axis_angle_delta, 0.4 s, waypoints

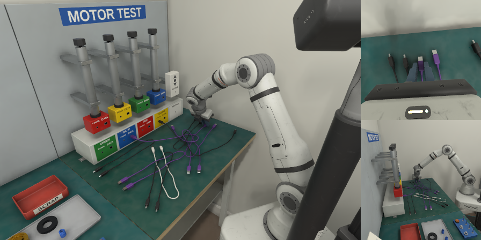R 665 46 19, 27 -41 -87, -84 -55 0, 16. Base. Camera -269 484 616, 83 -26 -49, -30 -95 0

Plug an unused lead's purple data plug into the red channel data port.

position: 0.0 0.0 0.7; rotation: -0.02 0.05 1.00 0.9; gripper: 0.0
base: 0.1 0.0 0.0
